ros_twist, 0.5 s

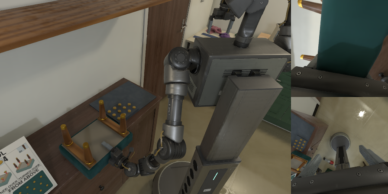R 380 -71 581, 0 0 -100, 0 -100 0, 110. L 17 611 37, 71 70 0, 0 0 -100, 75. Base. Camera -652 525 970, 76 -14 -64, -14 -99 6

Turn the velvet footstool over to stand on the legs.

right_twist: {linear: {x: 0.000, y: 0.001, z: 0.000}, angular: {x: 0.00, y: 0.00, z: 0.00}}
right_gripper: {position: 0.110}
left_twist: {linear: {x: 0.002, y: 0.007, z: 0.095}, angular: {x: 0.00, y: -0.06, z: -0.01}}
left_gripper: {position: 0.065}
cmd_vel: {linear: {x: 0.000, y: 0.000}, angular: {z: -0.002}}
